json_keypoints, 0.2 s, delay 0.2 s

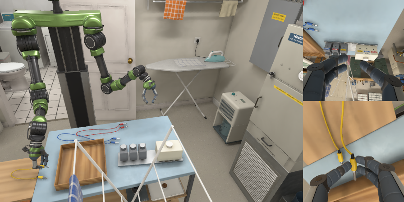R 707 -152 925, 1 0 -100, -93 37 -1, 7, tips 0 -12 144, 12 12 146, -12 12 146. L 458 552 1119, 64 -10 -76, 15 99 0, 25, tips 0 22 145, 12 -20 146, -12 -20 146. Base. Camera 1580 248 1889, -80 23 -55, 25 97 4
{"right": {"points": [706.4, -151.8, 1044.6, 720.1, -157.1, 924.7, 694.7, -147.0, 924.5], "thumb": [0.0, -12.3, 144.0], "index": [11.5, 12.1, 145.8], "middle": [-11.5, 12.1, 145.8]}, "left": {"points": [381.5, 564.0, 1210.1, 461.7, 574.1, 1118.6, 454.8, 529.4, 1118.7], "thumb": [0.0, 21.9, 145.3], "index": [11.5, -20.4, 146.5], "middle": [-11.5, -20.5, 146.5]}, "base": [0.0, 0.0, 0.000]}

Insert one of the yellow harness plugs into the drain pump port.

{"right": {"points": [717.5, -153.9, 1135.9, 727.6, -157.8, 1016.0, 709.1, -150.4, 1015.8], "thumb": [0.0, 4.7, 135.6], "index": [11.5, -1.6, 140.1], "middle": [-11.5, -1.5, 140.2]}, "left": {"points": [381.4, 564.1, 1210.1, 461.6, 574.3, 1118.5, 454.7, 529.4, 1118.7], "thumb": [0.0, 22.2, 145.4], "index": [11.5, -20.8, 146.6], "middle": [-11.5, -20.8, 146.6]}, "base": [0.1, 0.0, 0.000]}
